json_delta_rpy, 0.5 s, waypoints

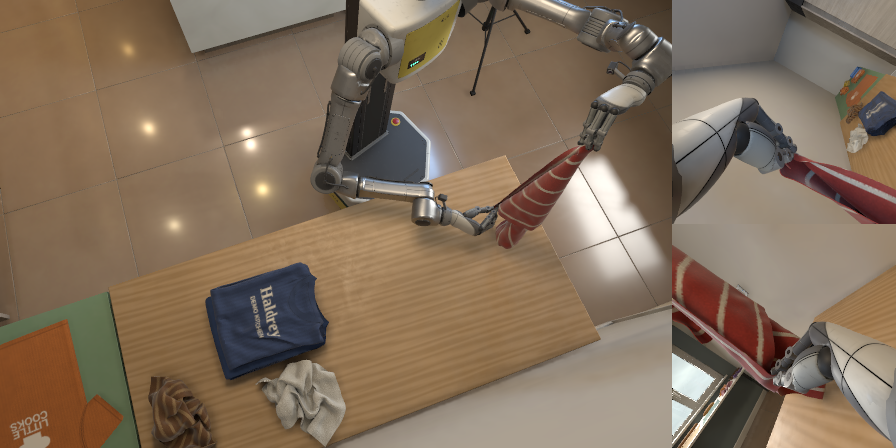R 635 -112 944, 16 98 -10, 99 -16 0, 0, tips 17 44 135, 27 53 135, 7 53 137, -11 51 132. L 687 -72 1441, 34 -62 -71, 22 78 -58, 0, tips 18 -45 133, 27 -51 135, 5 -54 136, -11 -52 132. Base. Camera 752 -880 2459, -25 21 -94, 63 78 0

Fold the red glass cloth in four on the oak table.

{"right": {"position": {"x": 40.8, "y": 46.5, "z": 0.1}, "rotation": {"roll": -0.2, "pitch": 0.3, "yaw": 5.3}, "thumb": {"thumb_x": 3.0, "thumb_y": 24.9, "thumb_z": -10.0}, "index": {"index_x": -5.2, "index_y": -12.4, "index_z": -5.2}, "middle": {"middle_x": -1.3, "middle_y": -8.5, "middle_z": -4.6}, "ring": {"ring_x": 0.0, "ring_y": 0.5, "ring_z": 0.0}}, "left": {"position": {"x": 36.0, "y": 52.0, "z": 0.5}, "rotation": {"roll": 0.4, "pitch": 0.0, "yaw": 5.7}, "thumb": {"thumb_x": 0.8, "thumb_y": -16.4, "thumb_z": -6.7}, "index": {"index_x": -5.0, "index_y": 10.8, "index_z": -4.8}, "middle": {"middle_x": 0.6, "middle_y": 6.4, "middle_z": -3.7}, "ring": {"ring_x": 0.0, "ring_y": -0.7, "ring_z": 0.0}}, "base": {"forward": -29.9, "left": 14.0, "turn_left": -5.2}}
